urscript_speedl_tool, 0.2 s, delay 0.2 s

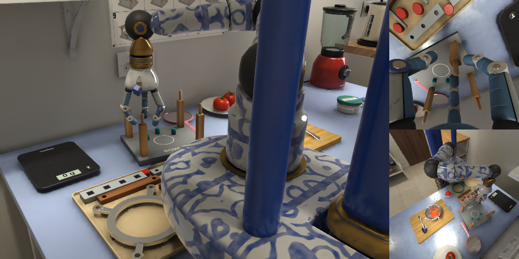R -138 385 915, -2 100 3, -87 -3 49, 45, tips 0 -40 147, 22 13 147, -23 13 147. Base. Camera 526, 1 42 91, 100 -1 0

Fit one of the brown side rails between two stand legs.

speedl(in_tool([0.064, -0.034, -0.071, 0.00, -0.01, 0.13]), a=5)
rq_move(173)
set_thumb([0.000, 0.000, 0.000])
set_index([0.000, 0.000, 0.000])
set_middle([0.000, 0.000, 0.000])
set_base([0.000, 0.000, 0.00])
